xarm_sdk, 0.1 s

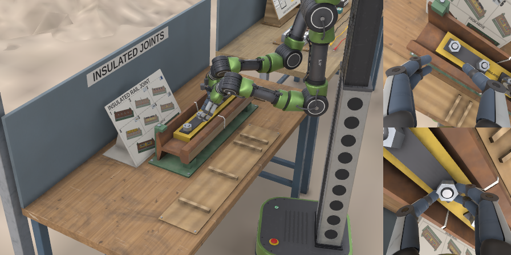R 505 -34 134, 2 0 -100, -54 84 -1, 27, tips 0 -23 144, 12 23 146, -12 18 145. L 511 209 219, 51 1 -86, 12 -99 5, 59, tips 0 39 145, 12 -37 146, -12 -37 147. Base. Camera 202 2179 1415, 15 -83 -54, -98 -18 0
right.set_servo_cartesian([505.1, -34.0, 133.7, -179.5, 0.9, -147.4])
right.set_gripper_position(180)
right.move_thumb(0.0, -23.2, 144.5)
right.move_index(11.5, 23.2, 146.4)
right.move_middle(-11.5, 18.0, 145.4)
left.set_servo_cartesian([510.7, 209.1, 219.2, 176.5, -30.7, 8.4])
left.set_gripper_position(398)
left.move_thumb(0.0, 38.7, 145.0)
left.move_index(11.5, -37.5, 146.3)
left.move_middle(-11.5, -37.2, 146.5)
base.move(0.0, 0.0, 0.0)

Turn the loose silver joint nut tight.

right.set_servo_cartesian([501.6, -38.0, 159.2, -179.7, 0.4, -148.4])
right.set_gripper_position(198)
right.move_thumb(0.0, -25.2, 144.5)
right.move_index(11.5, 25.2, 146.4)
right.move_middle(-11.5, 20.0, 145.4)
left.set_servo_cartesian([516.1, 210.8, 259.9, 176.7, -35.2, 8.3])
left.set_gripper_position(697)
left.move_thumb(0.0, 63.7, 145.0)
left.move_index(11.5, -62.4, 146.2)
left.move_middle(-11.5, -62.2, 146.5)
base.move(0.0, -0.2, 0.0)
